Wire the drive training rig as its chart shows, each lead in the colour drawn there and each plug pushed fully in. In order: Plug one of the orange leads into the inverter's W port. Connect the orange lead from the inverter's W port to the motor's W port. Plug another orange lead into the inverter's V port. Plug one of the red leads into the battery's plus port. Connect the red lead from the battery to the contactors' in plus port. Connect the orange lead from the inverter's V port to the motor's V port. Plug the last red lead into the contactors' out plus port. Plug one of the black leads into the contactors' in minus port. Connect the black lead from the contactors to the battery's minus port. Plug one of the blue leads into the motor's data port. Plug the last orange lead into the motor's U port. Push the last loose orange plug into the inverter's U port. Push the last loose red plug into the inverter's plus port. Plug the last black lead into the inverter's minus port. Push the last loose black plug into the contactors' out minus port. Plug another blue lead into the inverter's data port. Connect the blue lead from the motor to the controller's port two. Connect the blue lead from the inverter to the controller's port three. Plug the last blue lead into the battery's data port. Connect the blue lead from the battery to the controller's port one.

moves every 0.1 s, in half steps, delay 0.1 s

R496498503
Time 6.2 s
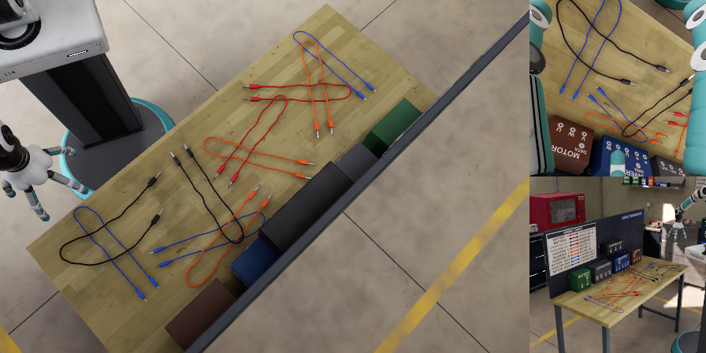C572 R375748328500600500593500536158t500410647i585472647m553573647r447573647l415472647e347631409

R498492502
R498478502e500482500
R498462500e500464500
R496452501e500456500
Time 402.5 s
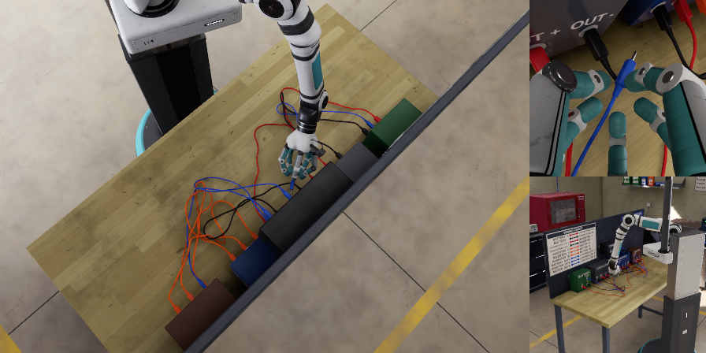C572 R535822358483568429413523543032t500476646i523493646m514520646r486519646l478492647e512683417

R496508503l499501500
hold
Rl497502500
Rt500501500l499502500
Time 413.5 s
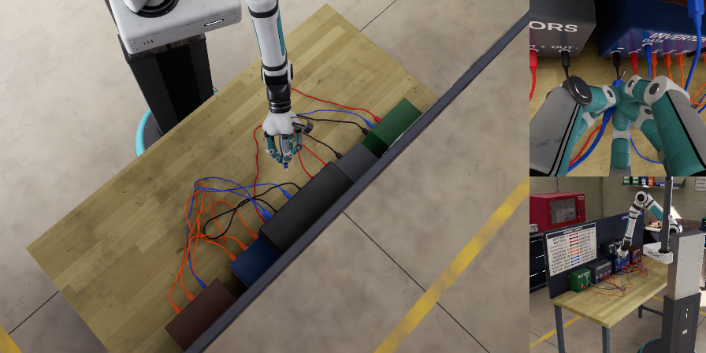C572 R523781355514572432402521503002t500493643i510497644m504505643r496512646l489492645e486639416

R511462480498466500500
R513466480500466500500
R515474479500468498500
R513484480500472498500
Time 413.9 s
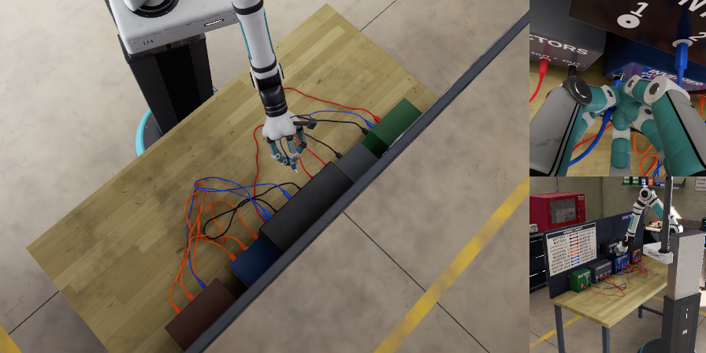C572 R527772351531571437405521477002t500493643i510497644m504505643r496512646l489492645e477633414

R513492482500478498500
R510498486498486498500
R505500493498492500500
R500498498500496500500
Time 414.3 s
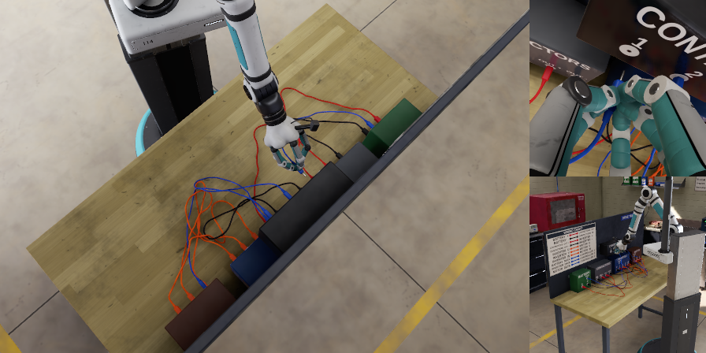C572 R530771347542570443410522462002t500493643i510497644m504505643r496512646l489492645e474633411

R498498500
hold
hold
R501498496500498500500
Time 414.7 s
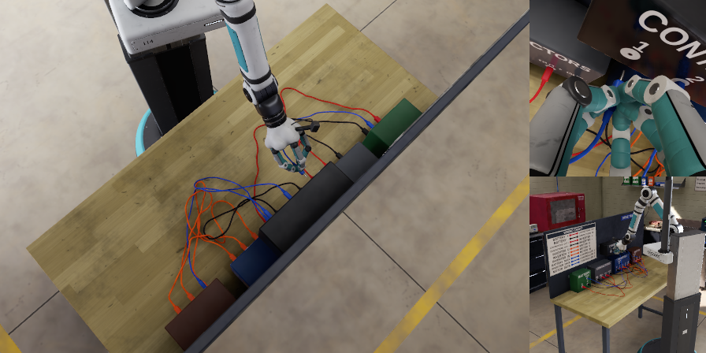C572 R531771346543570443411522460002t500493643i510497644m504505643r496512646l489492645e474634410

R506498487500496500500
R510498484500496500500
R508498489
R505498493
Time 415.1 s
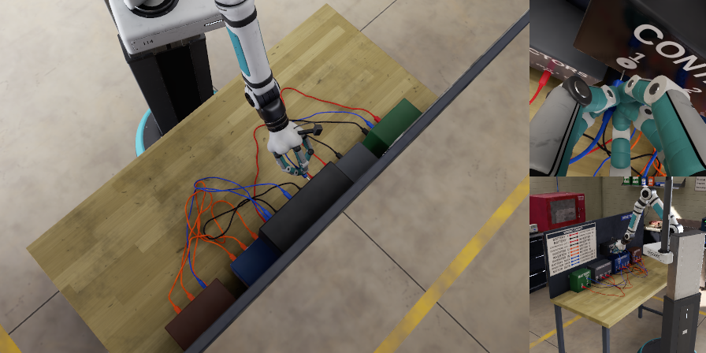C572 R533771344544571444412522458002t500493643i510497644m504505643r496512646l489492645e474634409

R503496493
R503496493
R503498495
R505498493t500510494
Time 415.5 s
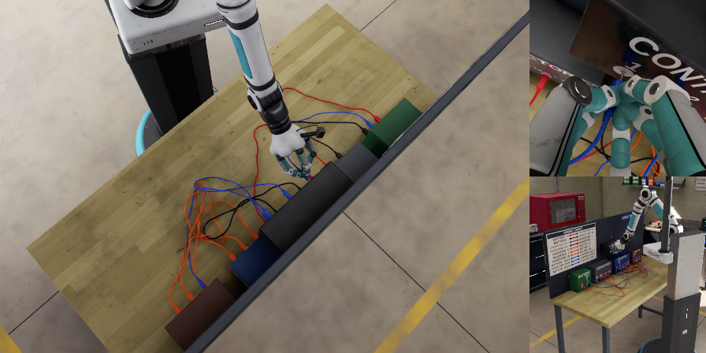C572 R534771342544571444412522458002t500493643i510497644m504505643r496512646l489492645e474635408

R507496491t500510493i482506487m490486488r510479485l520512485
R508496489t500513491i479507484m488484485r512477482l523513482
R508498489t500515489i476508481m487482482r514475479l525514479
R510498486t500516489i475508480m486480480r515473477l527514478
